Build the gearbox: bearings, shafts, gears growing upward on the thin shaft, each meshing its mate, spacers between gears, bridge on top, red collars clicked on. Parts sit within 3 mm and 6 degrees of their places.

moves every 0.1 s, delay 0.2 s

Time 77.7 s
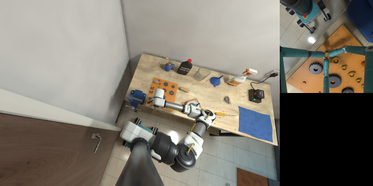C570 R532768315500600500506500600012t500489666i511506667m488506667e612693269

R543449497499502500500
R553458496499502500500
R561470496499503500500
R565479496500503500500
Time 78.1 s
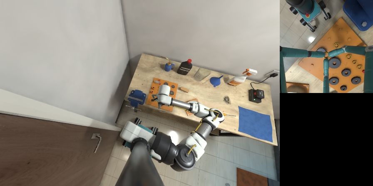C570 R543750314500600500508500600012t500489666i511506667m488506667e621681263

R567488496500503499500
R568493497500503499500
R568497496499503499500
R569498497500504499500e518485453
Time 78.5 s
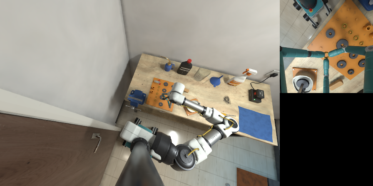C570 R565743314500600500512500599012t500489666i511506667m488506667e631675247

R569499496
R569499496500503499500
R568499496500503499500
R569498497500503499500
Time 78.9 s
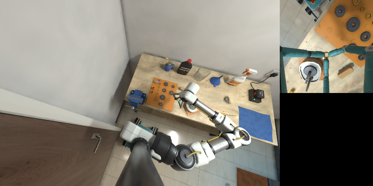C570 R589743313500600500515500599012t500489666i511506667m488506667e636670233

R569499496500503499500
R569499496500503500500
R568500496
R565502496500502499500e502494485
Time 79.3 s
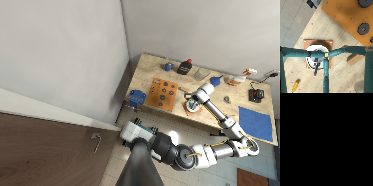C570 R613743312500600500519500598012t500489666i511506667m488506667e638668223

R548510497e501497491
R530516498
R512514499t500505497i496497498m505497498
hold
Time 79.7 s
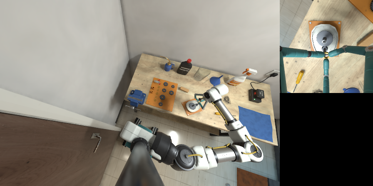C570 R633745311500600499521501598012t500489666i511506667m488506667e638666220

hold
hold
hold
hold
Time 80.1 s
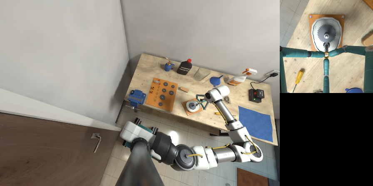C570 R635748311501600500521500598011t500489666i511506667m489506667e638667220

R499504500
R500509501
R500514501
R499515501
R499516500
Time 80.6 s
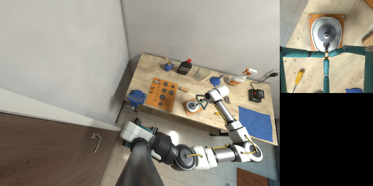C570 R636750311501600499521500598011t500489666i511506667m489506667e638668220

R499518500501500500500
R499526499
R498532499
R498530499
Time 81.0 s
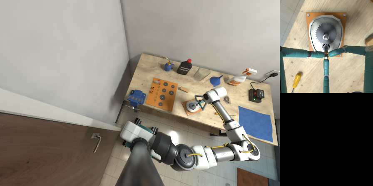C570 R636756311501600500521500598011t500489666i511506667m489506667e637671220

R498523499
R499512499
R499505500
hold
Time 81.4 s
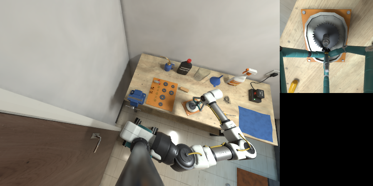C570 R636766311500600500521500598012t500489666i511506667m489507667e636674221

hold
hold
Rt500503499i496498499m504497498
R499497500t500501500i499499500m501499500
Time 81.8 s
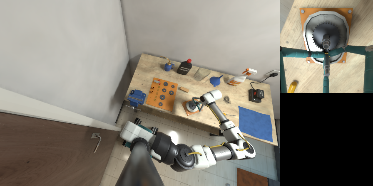C570 R636767311501600500521500598012t500490665i512506667m488506667e637674221

R498489499t500499500i501500500m499500500
R498477499i501501500m499501500
R498459499t500498500i502501500m498502500e504482495
R495448500t500497500i503502500m497502500
R480451502499501500500t500493501i505503500m495503500
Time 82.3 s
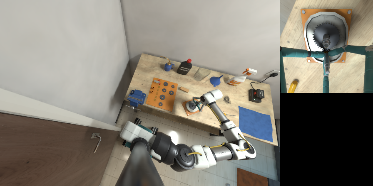C570 R635763311500600500521500598013t500489665i512506667m487506667e637672220

R462463504499503501500t500488501i509506500m491505500
R444479507499504501500t500488501i509506500m492505500
R436490509500506500500t500492501i506504500m494504500
R432497509500506500500
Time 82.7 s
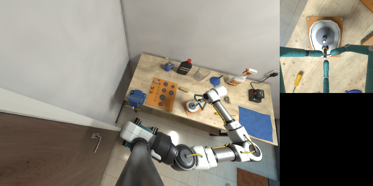C570 R628748312500600500523500597032t500478667i520511668m480511667e638668222

R431499509500507500500
R431499509500508500500e494509528
R431499509500508500500e493508531
R431499509500508500500
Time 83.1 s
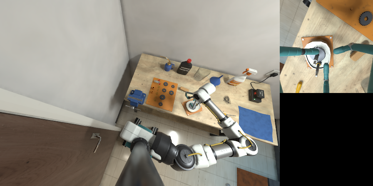C570 R606747315500600500530500595042t500473667i524513668m476514667e636671230

R431499509500508501500
R431499508500509501500
R432499508500509501500
R432501509500509500500
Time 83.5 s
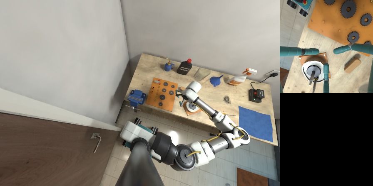C570 R583747318501600500539500592042t500473667i524513668m476514667e632674244

R432503509500509500500e476513544
R432509509500508500500
R434514508500508500500
R439525507500507500500
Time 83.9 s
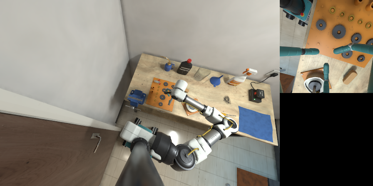C570 R561748321500600500549500587042t500473667i524513668m476514667e624679259

R444533507500507501500
R455544506501507501500
R466550504501506501500
R480547501501504500500e484525501
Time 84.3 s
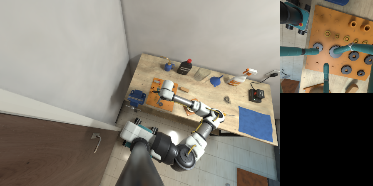C570 R541756323500600499556501583042t500473667i524513668m476514667e613689270

R489537500e491517498
R496521500501501500500
hold
R499501500
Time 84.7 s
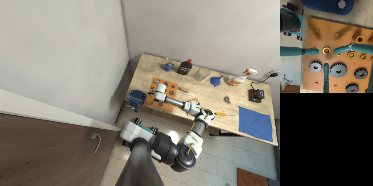C570 R534772324500600500560500580042t500473667i524513668m476514667e608696271

R499500499500500500500
hold
hold
R499505500t500505500i495498500m504498500
R499511500
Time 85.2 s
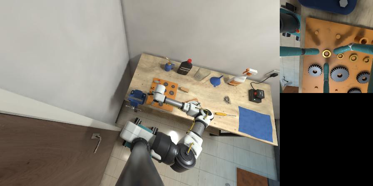C570 R534773324500600500560500580042t500473667i524513668m476514667e608696271

R499511500t500505500i496498500m504498500
Rt500505500i496497500m504498500
Rt500505500i496497500m504498500
Rt500505500i496497500m504498500
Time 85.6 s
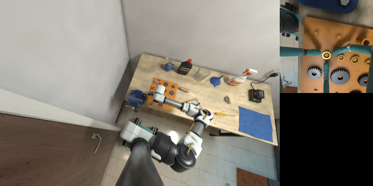C570 R534776324500600500560500580031t500479667i519511667m480511667e607698270

Rt500505500i496498500m504498500
Rt500505500i496498500m504497500
Rt500499500i499500500m504497500
Rt500501499i498499499m502499499
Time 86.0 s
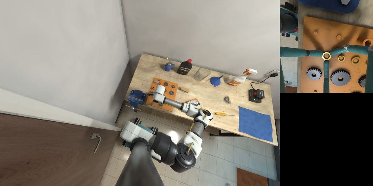C570 R534776324500600500560500580020t500485667i514508668m485509667e607698270

Rt500504498i495497497m505498497
Rt500505498m504499497
Rm504498498
Rt500503498i494497497
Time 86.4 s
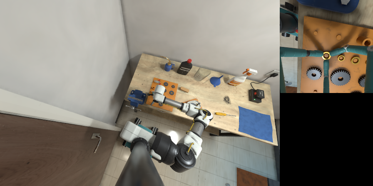C570 R534776324500600500560500580017t500487666i514508667m487508667e607698270

R499499500m505496497
R499498499
R499496499
R499494499
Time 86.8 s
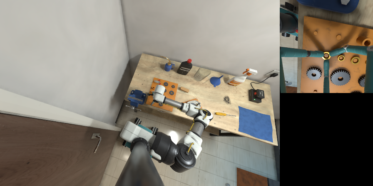C570 R534776324500600500560500580017t500486666i513508667m486508667e607698270

R499489500
R499482500
R502467499500502500500
R506453498500504500500
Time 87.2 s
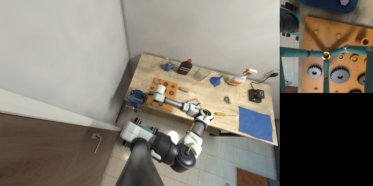C570 R534773324500600500560500580017t500486666i513508667m486508667e608697270

R517443496500507500500e519471497
R527442494500509500500
R541448492500510500500
R551457489499511500500
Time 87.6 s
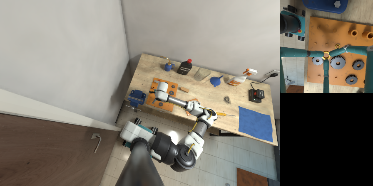C570 R539756323500600500565500576017t500486666i513508667m486508667e614689269

R559469487499512500500
R564478486499513499500
R566487486499514499500
R567493486500514499500e528484447
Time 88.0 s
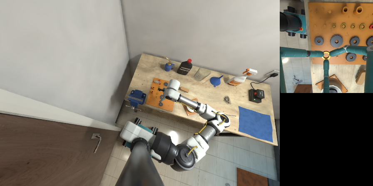C570 R558744320499600500575500566017t500486666i513508667m486508667e625681257

R567496486500514500500
R568498486500514499500
R568498486500514499500i495496497m505498497
R568499486500513499500
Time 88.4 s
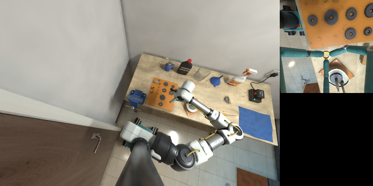C570 R582743315499600500585500553017t500486666i513508667m486508667e633676240

R568499485500512499500
R568499486500512499500
R567501486500511499500e506488464
R564503487500510499500e505487468
